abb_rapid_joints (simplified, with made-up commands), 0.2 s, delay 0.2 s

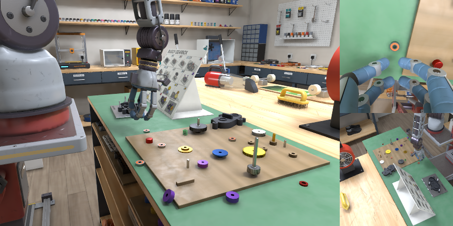R joints -32 35 130 10 26 103, 514 206 63, -21 -4 -98, 17 -99 1, 14, tips 18 -19 145, 18 11 144, -18 11 144, -18 -11 144. Torso joints 520. Base. Camera 288 -541 289, 39 88 -27, 91 -41 0
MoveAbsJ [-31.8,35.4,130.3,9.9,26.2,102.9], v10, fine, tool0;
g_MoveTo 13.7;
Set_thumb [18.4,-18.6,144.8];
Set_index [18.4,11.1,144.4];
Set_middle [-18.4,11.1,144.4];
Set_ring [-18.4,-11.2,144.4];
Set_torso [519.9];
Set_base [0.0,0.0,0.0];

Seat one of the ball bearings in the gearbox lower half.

MoveAbsJ [-31.8,36.5,129.9,10.2,25.4,102.4], v40, fine, tool0;
g_MoveTo 12.2;
Set_thumb [18.4,-13.2,145.1];
Set_index [18.4,9.4,143.7];
Set_middle [-18.4,9.4,143.7];
Set_ring [-18.4,-9.5,143.7];
